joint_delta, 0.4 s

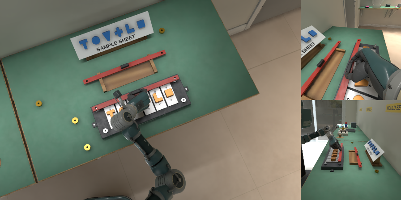R joints 37 39 -35 103 6 -89 115, 647 -257 87, 59 18 -79, 30 -95 0, 22, tips 15 20 124, 15 69 125, 7 45 63, -10 42 56, -22 42 51. Torso joints 660. Base. Camera 213 -291 1485, 27 -2 -96, -7 -100 0

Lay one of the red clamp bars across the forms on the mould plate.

R491500499493496516501484t502519496i503483495m500500500r500500500l501499501 B500500500
